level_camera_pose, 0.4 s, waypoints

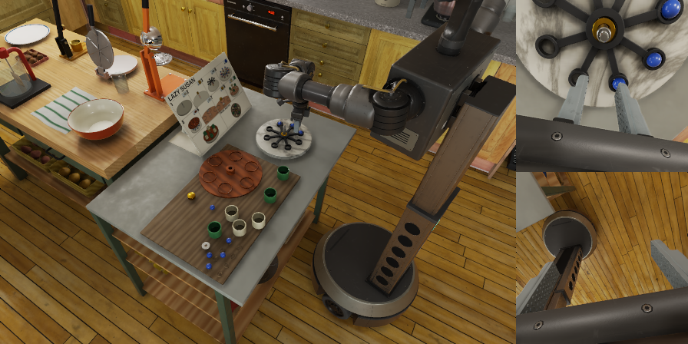R 635 638 1442, 0 100 0, 68 0 73, 110. L 175 1052 1207, -1 100 1, 31 0 95, 33. Base. Camera 1138, 0 75 67, 100 0 0
R659660610500600500568500573110 L544763552499600501531500595033 B500500500

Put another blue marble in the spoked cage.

L519761523500600500517500599033
